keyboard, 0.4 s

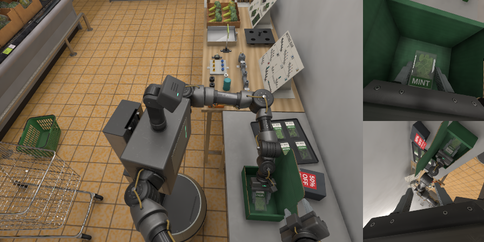R 321 708 189, 29 56 78, -67 70 -26, 55. L 330 1090 331, -4 84 -53, -100 -1 7, 55. Base. Camera 1961, -4 79 61, 100 5 0

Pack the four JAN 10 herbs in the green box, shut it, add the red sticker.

L> f1 z15
